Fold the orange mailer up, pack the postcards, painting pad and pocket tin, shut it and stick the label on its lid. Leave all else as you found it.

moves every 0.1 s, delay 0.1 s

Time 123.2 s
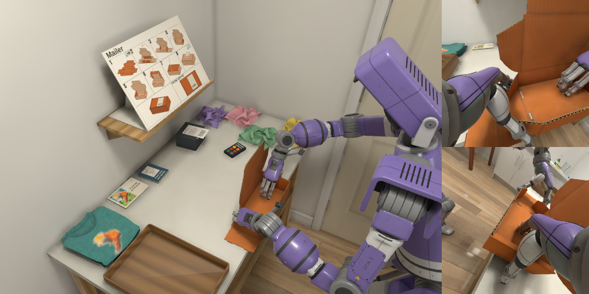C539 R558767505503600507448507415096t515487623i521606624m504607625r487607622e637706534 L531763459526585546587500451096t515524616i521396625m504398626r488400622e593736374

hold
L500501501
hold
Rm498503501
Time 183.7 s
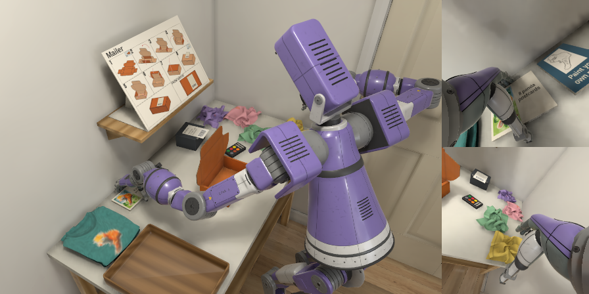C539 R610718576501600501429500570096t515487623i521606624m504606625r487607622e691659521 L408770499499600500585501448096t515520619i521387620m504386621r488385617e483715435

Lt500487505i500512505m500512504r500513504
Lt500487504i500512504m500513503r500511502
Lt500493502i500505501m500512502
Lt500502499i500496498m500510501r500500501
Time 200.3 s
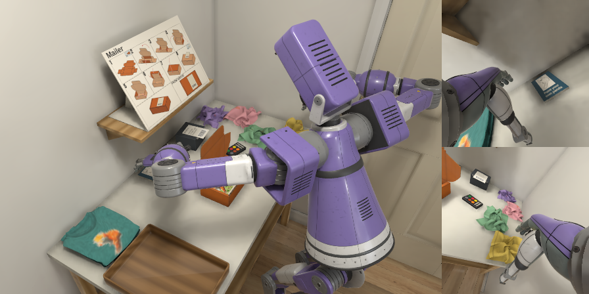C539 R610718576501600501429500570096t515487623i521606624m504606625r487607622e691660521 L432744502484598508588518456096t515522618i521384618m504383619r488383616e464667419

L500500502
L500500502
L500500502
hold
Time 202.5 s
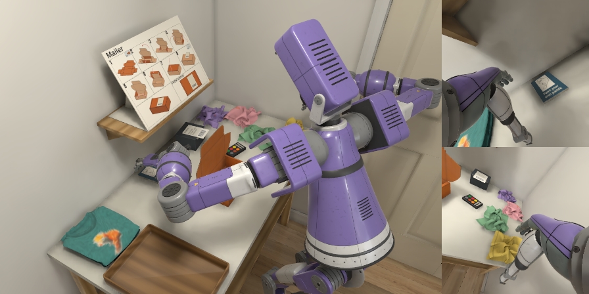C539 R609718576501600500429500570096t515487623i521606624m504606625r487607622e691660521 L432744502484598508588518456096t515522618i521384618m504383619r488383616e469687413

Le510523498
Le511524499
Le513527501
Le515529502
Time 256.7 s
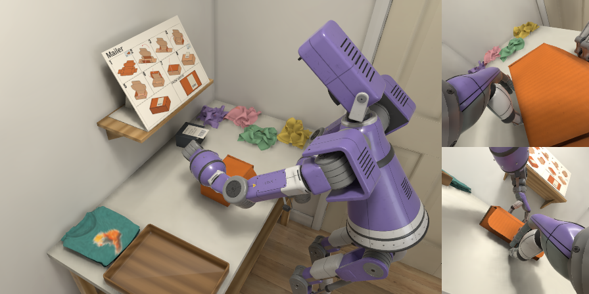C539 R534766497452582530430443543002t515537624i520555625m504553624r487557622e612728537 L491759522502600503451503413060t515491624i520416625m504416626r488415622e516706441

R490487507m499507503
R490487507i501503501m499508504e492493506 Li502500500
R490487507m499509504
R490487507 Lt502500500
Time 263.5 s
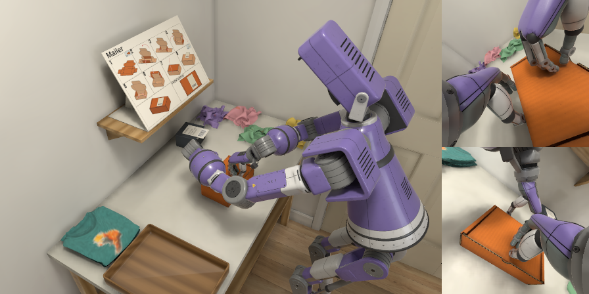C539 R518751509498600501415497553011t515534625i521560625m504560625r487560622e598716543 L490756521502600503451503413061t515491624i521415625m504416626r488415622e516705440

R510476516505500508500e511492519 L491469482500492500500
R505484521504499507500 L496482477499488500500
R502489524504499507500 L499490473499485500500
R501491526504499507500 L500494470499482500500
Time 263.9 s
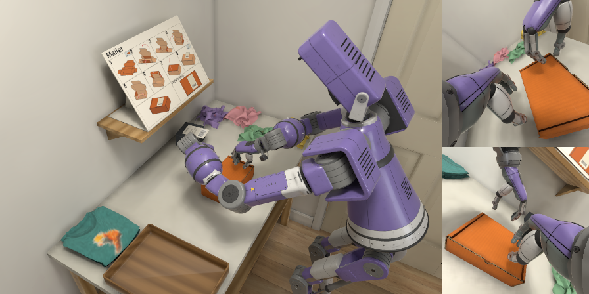C539 R522741515487599508416485551022t515529625i521566625m504565625r487566622e602713550 L487743514501600503460503409061t515491624i521415625m504416626r488415622e512702430

R502493525504499507500 L501495470499482499500
R502492527505499507500 L501495470499482499500
R501493527505499507500 L500495471499483500500
R501492527504498507500e520491516 L500494470499482500500
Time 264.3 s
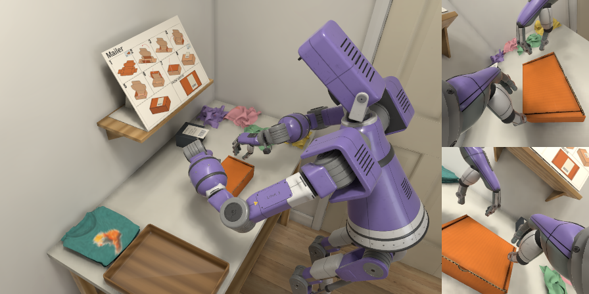C539 R522737526477596514417473549022t515529625i521566625m504565625r487566622e610711557 L487740501501600502485502401061t515491624i521415625m504416626r488415622e514703413

R501493526504498507500e520491515 L500495471499483500500
R500493527504499508500e520492513 L501495472499483500500
R498495527504499508500e519494511 L501496474499485500500
R491499531505498510500e518496509 L500496480500488500500
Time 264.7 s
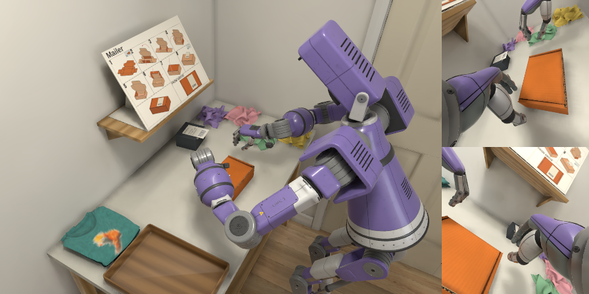C539 R522733538466592519420461545022t515529625i521566625m504565625r487566622e618708563 L487738489500600500510500400061t515491624i521415625m504416626r488415622e517700398

R485504533506497511500e516498505 L500498487500492499500
R478508538506497512500e512501502 L500499494
R473510540506496514500e507504498
R472513540506496514500e502509495 L500501499499500500500
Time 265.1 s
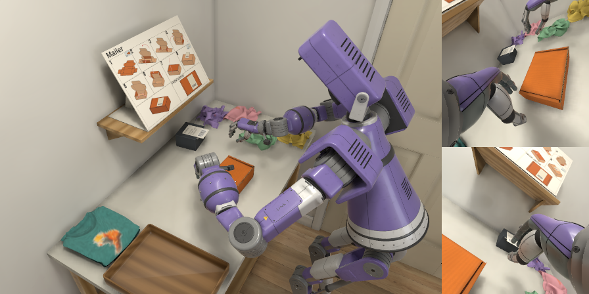C539 R515734552452584525425446538022t515529625i521566625m504565625r487566622e625707566 L487737483500600501523500403061t515491624i521415625m504416626r488415622e519697391

R471512540507496515500e497513490
R471512540507496515500e491517485
R473512538506496514500
R483510524504497508500
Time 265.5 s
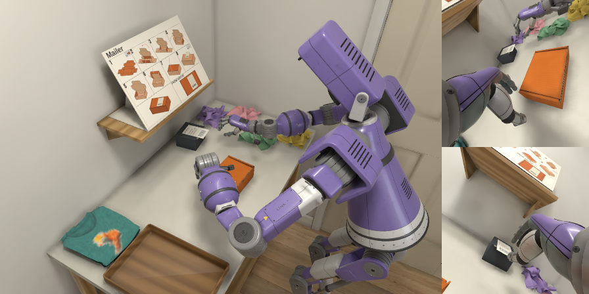C539 R503738569434570529436428528022t515529625i521566625m504565625r487566622e623711562 L487737483500600500523500403061t515491624i521415625m504416626r488415622e519697391

hold
hold
hold
hold
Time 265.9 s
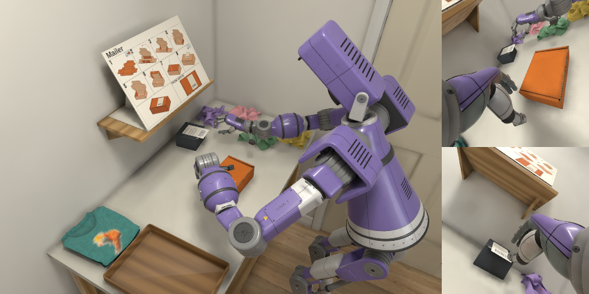C539 R498740575429564529440423523022t515529625i521566625m504565625r487566622e621715558 L487737483500600500523500403061t515491624i521415625m504416626r488415622e519697391

hold
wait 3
R490512504500500503500
R481525509501500506500e476515475
R478533509501500505500e467508477
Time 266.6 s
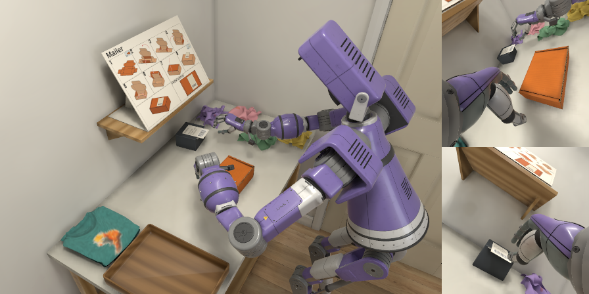C539 R497741576428563530442422524022t515529625i521566625m504565625r487566622e619717556 L487737483500600500523500403061t515491624i521415625m504416626r488415622e519697391

R478527508502500504500e463494486
R481517507501500503500e465488491
R483505507
R484501506
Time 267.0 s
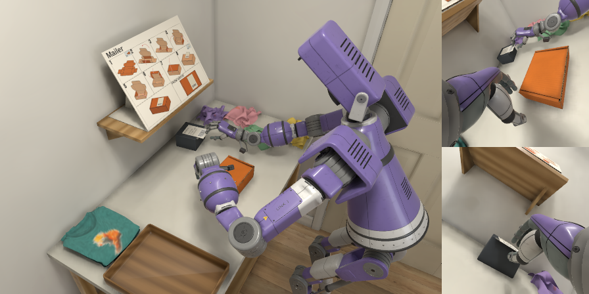C539 R488752580424557531447418522022t515529625i521566625m504565625r487566622e605716549 L487737483500600500523500403061t515491624i521415625m504416626r488415622e519697391

R485501506
R490500504
R496500502
hold
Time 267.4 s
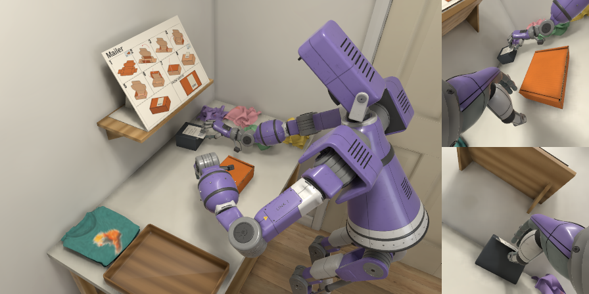C539 R482752582424557530447418522022t515529625i521566625m504565625r487566622e595712546 L487737483500600500523500403061t515491624i521415625m504416626r488415622e519697391

hold
Rt500503500i500498500m500499500r500498500
Rt500506500i500495500m500496500r500495500
Rt500506500i500495500m500496500r500495500
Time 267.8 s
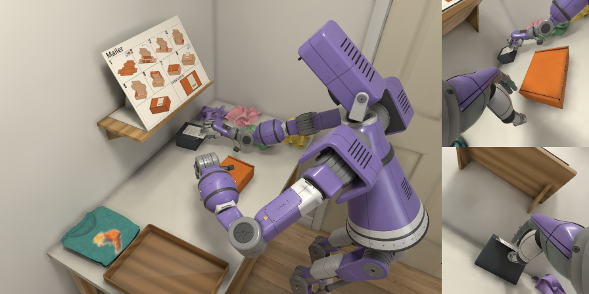C539 R482752582424557531447418522020t515530625i521565625m504565625r487565622e595712546 L487737483500600500523500403061t515491624i521415625m504416626r488415622e519697391

Rt500505500i500495500m500495500r500495500
Rt500505500i500495500m500495500r500495500
Rt500505500i500494500m500495500r500494500
Rt500505500i500494500m500495500r500494500
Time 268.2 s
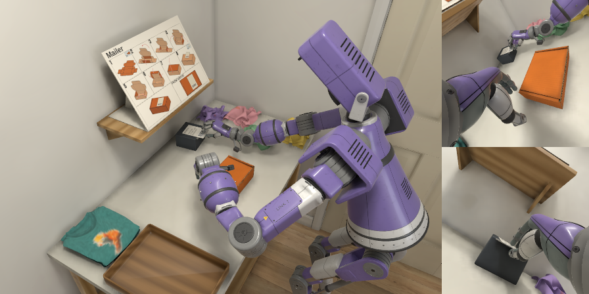C539 R482753582424557531447418522006t515537625i521558626m504558625r487558622e595712546 L487737483500600500523500403061t515491624i521415625m504416626r488415622e519697391

Rt500505500i500494500m500495500r500494500
Rt500503499i500497499m500499500r500495500
Rt501509497i500496498m500499499r501498499
Rt501515495i499493497m500498498r501497499
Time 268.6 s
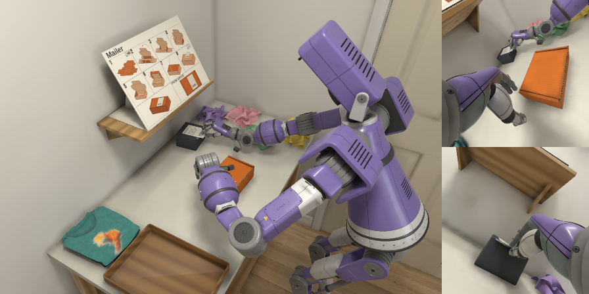C539 R482752582424557531447418522002t515538625i521555626m504555626r487552623e595712546 L487737483500600500523500403061t515491624i521415625m504416626r488415622e519697391

Rt502517494i499491497m500496498r501496498
Rt501515494i499491496r500496498
Ri499490496m501495498r501495498
Rt501513495
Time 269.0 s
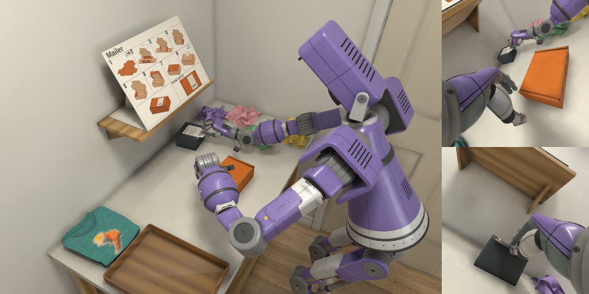C539 R482752582424557531448418522000t515542624i521555626m504555625r487553622e595712546 L487737483500600500523500403061t515491624i521415625m504416626r488415622e519697391

hold
hold
R502496499
R504490498
R507483497
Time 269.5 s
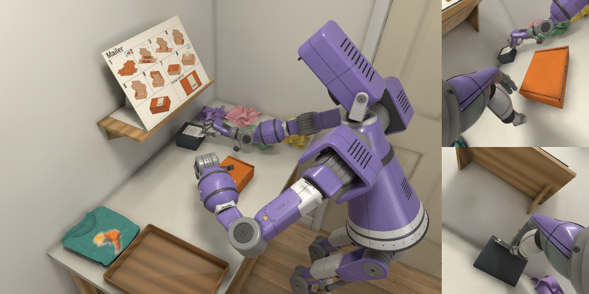C539 R482751582424557531447418522000t515542624i521554625m504555625r488553622e596712546 L487737483500600500523500403061t515491624i521415625m504416626r488415622e519697391

R509477497
R509476497
R509475497
R511473495501500501500
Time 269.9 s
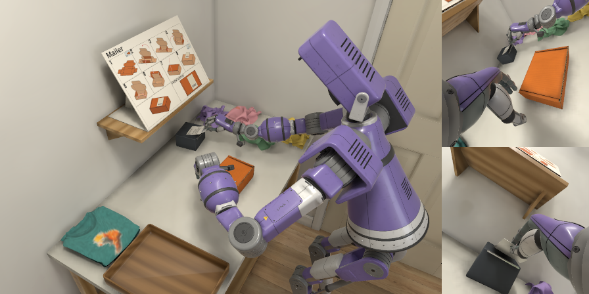C539 R486742581424557531447418522000t515543624i520553625m504554625r488549621e605715550 L487737483500600500523500403061t515491624i521415625m504416626r488415622e519697391

R515471494502500503500
R522469491502500505500
R526469490503500507500
R518479493e521499509
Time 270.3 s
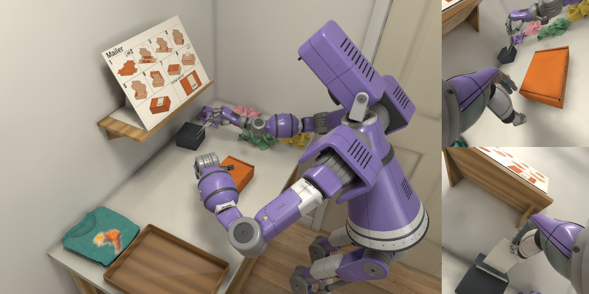C539 R493729578421553532451415521000t515543624i520553625m504554625r488549621e615717554 L487737483500600500523500403061t515491624i521415625m504416626r488415622e519697391

R507492497
hold
hold
R505502478500502502500
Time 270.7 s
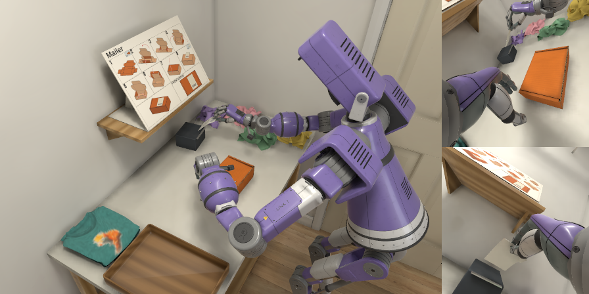C539 R496726576420550533454414519000t515543624i520553625m504554625r488549621e621717556 L487737483500600500523500403061t515491624i521415625m504416626r488415622e519697391

R511504455501505503500
R513507442502506503500e506522478 L500500500
R512506445502507503500e502520476 L499500500
R512507445502507503500 L499500501500501500500
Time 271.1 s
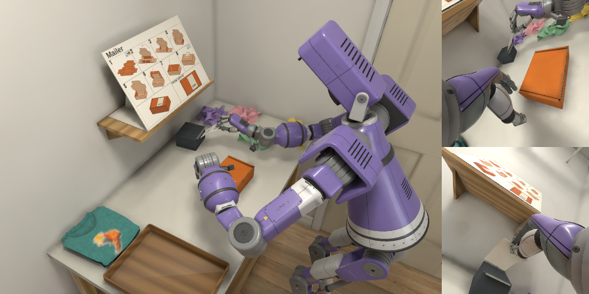C539 R500727559420547539458412520000t515543624i520553625m504554625r488549621e623723551 L487737483500600500523500403061t515491624i521415625m504416626r488415622e519697391

R513506445502506503500t502511496
R513506445502506503500
R513506444501506503500
R513506445501506503500e495515463 L499500499
